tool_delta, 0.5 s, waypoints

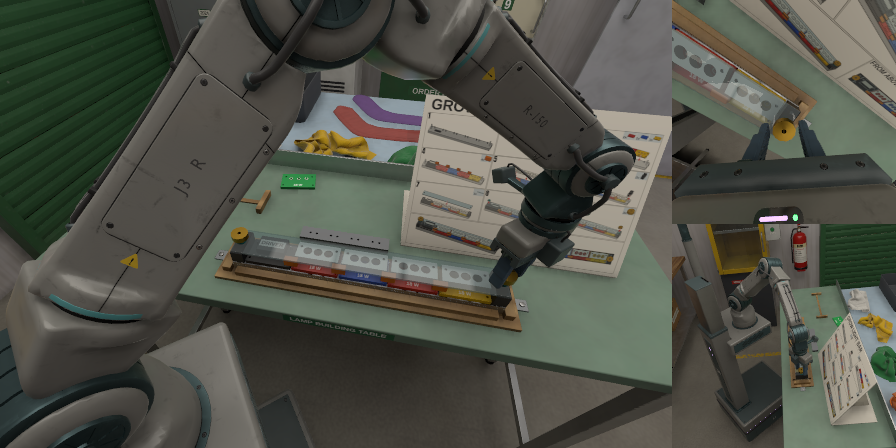R 292 427 315, 0 100 0, 88 0 47, 41. Base. Camera 509, 1 71 71, 100 -1 0

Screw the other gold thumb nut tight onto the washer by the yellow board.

R500500500500499538460 B500500500
